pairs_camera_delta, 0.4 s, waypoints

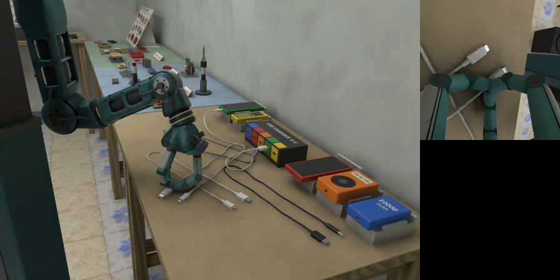R -92 116 817, -26 97 2, -97 -25 -2, 0, tips 0 -10 136, 5 3 134, -9 5 135. Base. Camera 1296, 2 -91 -41

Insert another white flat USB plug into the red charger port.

position x=+0 y=-31 z=-14 rotation rx=-0.1 ry=+0.0 rz=+0.0 grip=+4 thumb thumb_x=+0 thumb_y=+16 thumb_z=-12 index index_x=-18 index_y=-10 index_z=-16 middle middle_x=+21 middle_y=-12 middle_z=-18 | base forward=+0 left=+0 turn_left=+0.0
